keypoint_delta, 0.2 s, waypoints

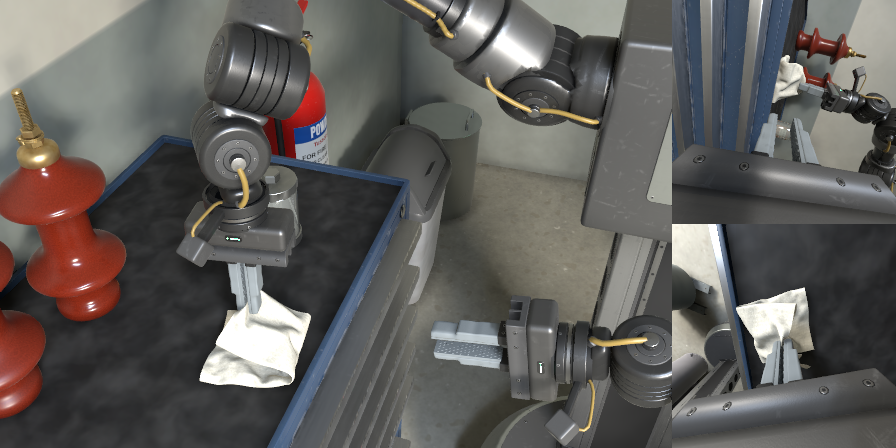R -123 579 588, -2 100 -7, -98 0 18, 3. L 100 595 533, -93 17 32, -16 -99 6, 20. Camera 656, -2 62 78, 100 4 0

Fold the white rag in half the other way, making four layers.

R488519502495501500504501499 L500500500
